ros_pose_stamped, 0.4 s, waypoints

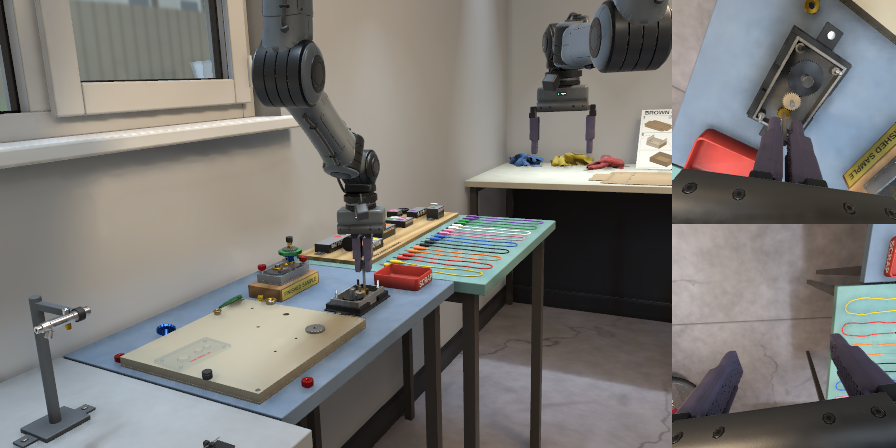R 508 -95 1100, 0 0 -100, 0 100 0, 94. L 331 280 875, -1 0 -100, -21 98 0, 10. Base. Camera -828 -188 1239, 89 40 -21, 40 -91 -6
right_pose: {position: {x: 0.5077, y: -0.0954, z: 1.0995}, orientation: {x: 0.000, y: 1.000, z: 0.000, w: 0.000}}
right_gripper: {position: 0.0940}
left_pose: {position: {x: 0.3306, y: 0.2803, z: 0.8755}, orientation: {x: 0.107, y: -0.994, z: 0.000, w: 0.003}}
left_gripper: {position: 0.0099}
base: {forward: 0.0000, left: 0.0000, turn_left: 0.000}

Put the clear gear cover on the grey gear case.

right_pose: {position: {x: 0.5079, y: -0.0955, z: 1.0993}, orientation: {x: 0.000, y: 1.000, z: 0.000, w: 0.000}}
left_pose: {position: {x: 0.3229, y: 0.2838, z: 0.9297}, orientation: {x: 0.103, y: -0.995, z: -0.002, w: 0.005}}
left_gripper: {position: 0.0499}
base: {forward: 0.0000, left: 0.0001, turn_left: -0.001}
